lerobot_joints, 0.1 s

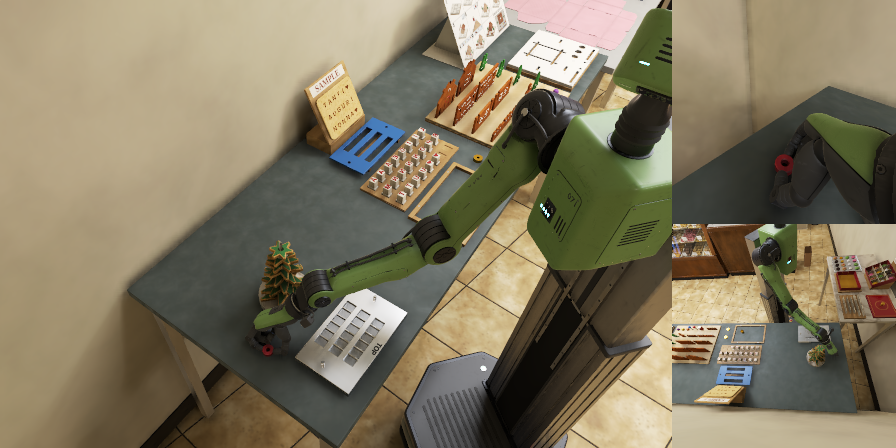R joints 27 -1 51 -34 36, 658 -118 -2, 20 38 -90, 89 -46 0, 12, tips 17 27 107, 17 64 109, 6 44 74, -10 41 66. Torso joints 851. Base. Camera 654 496 1159, -17 -63 -76, -97 25 1
{"j1.pos": 26.9, "j2.pos": -1.5, "j3.pos": 51.2, "j4.pos": -34.3, "j5.pos": 36.4, "grip.pos": 13, "thumb_x.pos": 17.4, "thumb_y.pos": 26.6, "thumb_z.pos": 107.4, "index_x.pos": 17.4, "index_y.pos": 64.2, "index_z.pos": 108.9, "middle_x.pos": 6.4, "middle_y.pos": 43.8, "middle_z.pos": 74.4, "ring_x.pos": -9.9, "ring_y.pos": 40.6, "ring_z.pos": 66.0, "t1.pos": 850.6, "forward.pos": 0.0, "left.pos": 0.0, "turn_left.pos": 0.0}

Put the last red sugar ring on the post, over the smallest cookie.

{"j1.pos": 26.6, "j2.pos": -1.5, "j3.pos": 51.5, "j4.pos": -34.4, "j5.pos": 36.3, "grip.pos": 16, "thumb_x.pos": 16.3, "thumb_y.pos": 23.8, "thumb_z.pos": 106.4, "index_x.pos": 17.3, "index_y.pos": 64.0, "index_z.pos": 106.5, "middle_x.pos": 6.4, "middle_y.pos": 43.8, "middle_z.pos": 71.6, "ring_x.pos": -9.9, "ring_y.pos": 40.6, "ring_z.pos": 63.1, "t1.pos": 850.5, "forward.pos": -0.1, "left.pos": 0.0, "turn_left.pos": 0.0}
